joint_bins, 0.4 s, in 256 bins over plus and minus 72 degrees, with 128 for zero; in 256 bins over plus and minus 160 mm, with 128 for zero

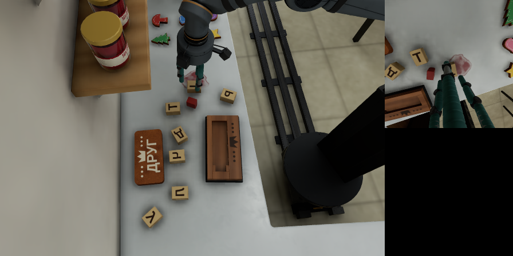R joints 42 -9 69 50 -17 66 -54, 613 -392 70, 6 -3 -100, 4 -100 3, 54. Torso joints 954. Base. Camera 824 82 839, -16 -38 -91, -90 44 -2

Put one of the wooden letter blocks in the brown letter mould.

127 130 134 120 128 131 125 108 128 128 128 128
